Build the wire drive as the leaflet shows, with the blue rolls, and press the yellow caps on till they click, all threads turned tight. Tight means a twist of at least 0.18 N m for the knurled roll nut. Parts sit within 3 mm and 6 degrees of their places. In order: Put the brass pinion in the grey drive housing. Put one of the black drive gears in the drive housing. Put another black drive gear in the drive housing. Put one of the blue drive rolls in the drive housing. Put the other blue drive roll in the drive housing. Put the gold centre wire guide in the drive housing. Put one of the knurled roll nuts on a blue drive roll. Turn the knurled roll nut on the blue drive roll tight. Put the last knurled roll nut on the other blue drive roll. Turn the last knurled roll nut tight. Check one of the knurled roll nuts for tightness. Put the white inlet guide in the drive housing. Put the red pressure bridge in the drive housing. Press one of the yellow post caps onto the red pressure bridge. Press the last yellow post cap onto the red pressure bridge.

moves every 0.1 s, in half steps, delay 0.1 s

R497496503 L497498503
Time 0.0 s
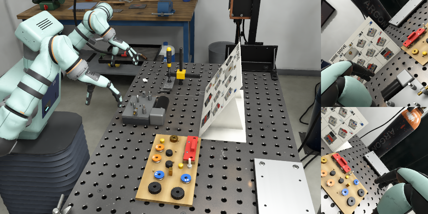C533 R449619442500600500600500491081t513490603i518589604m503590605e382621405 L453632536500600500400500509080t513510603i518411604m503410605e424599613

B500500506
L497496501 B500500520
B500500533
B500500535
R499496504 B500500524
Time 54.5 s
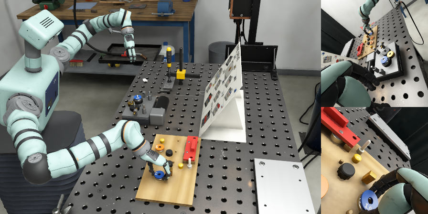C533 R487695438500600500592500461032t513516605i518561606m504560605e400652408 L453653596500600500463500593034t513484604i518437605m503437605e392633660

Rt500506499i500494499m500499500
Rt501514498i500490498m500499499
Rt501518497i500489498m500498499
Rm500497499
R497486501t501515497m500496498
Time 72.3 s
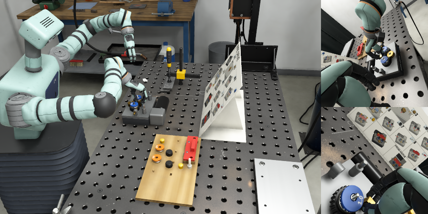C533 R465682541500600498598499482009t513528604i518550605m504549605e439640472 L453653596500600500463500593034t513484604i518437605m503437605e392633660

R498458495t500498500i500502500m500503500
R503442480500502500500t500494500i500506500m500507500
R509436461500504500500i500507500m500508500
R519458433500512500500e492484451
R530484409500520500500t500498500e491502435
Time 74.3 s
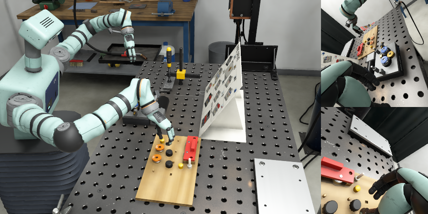C533 R494674458499600500571500429027t513520604i518559605m504559605e421639425 L453653596500600500463500593034t513484604i518437605m503437605e392633660

R507538475
R500522487
hold
hold
hold
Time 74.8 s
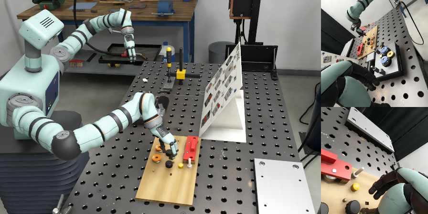C533 R496683452500600500570500429027t513520604i518559605m504559605e419644423 L453653596500600500463500593034t513484604i518437605m503437605e392633660

hold
hold
R499498502
hold
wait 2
R498512499501502498500t500495500i500505500m500505500
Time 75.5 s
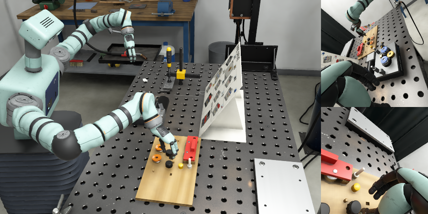C533 R496683452500600500570500429027t513520604i518559605m504559605e419644423 L453653596500600500463500593034t513484604i518437605m503437605e392633660

R499530497
R499536497
R499534497
R496532499502500501500
R496528499
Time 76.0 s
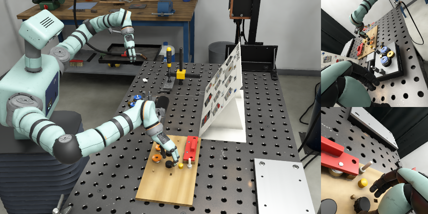C533 R496691452500600500570500428036t513515604i518564605m503564605e419648423 L453653596500600500463500593034t513484604i518437605m503437605e392633660

R498514499
R498502499
R497498501
hold
Rt500503500i500498500m500497500
Rt500505500i500496500m500495500
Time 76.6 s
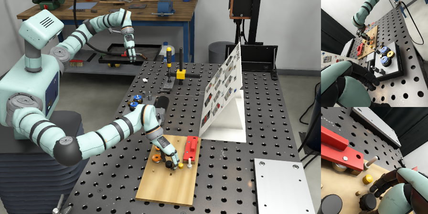C533 R496695452500600500570500428036t513515604i518564605m503564605e419650423 L453653596500600500463500593034t513484604i518437605m503437605e392633660

hold
Rt500504500i500496500m500495500
Rt500503500i500496500m500495500
Rm500495500
Rt500503500i500496500m500495500
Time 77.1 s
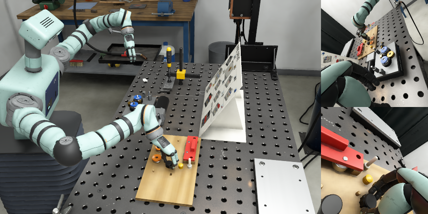C533 R496695452500600500570500428024t513521604i518558605m504556605e419650423 L453653596500600500463500593034t513484604i518437605m503437605e392633660

Rt500503500i500496500m500495500
Rt500498500i500496500m500501500
Rt500504499i500499499m500499499
Rt501512497i500495498m500497498
Rt501518495i499492497m500494498
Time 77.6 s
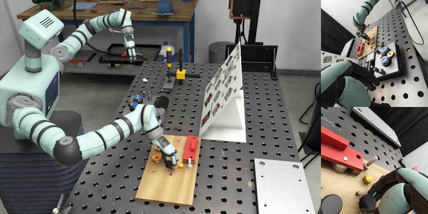C533 R496695452500600500570500428021t513521604i518555605m503554605e419650423 L453653596500600500463500593034t513484604i518437605m503437605e392633660

R498494499t501512497i499493498m500496498
R497476501m500495498
R494454504m500496499
R489434519
R485420537
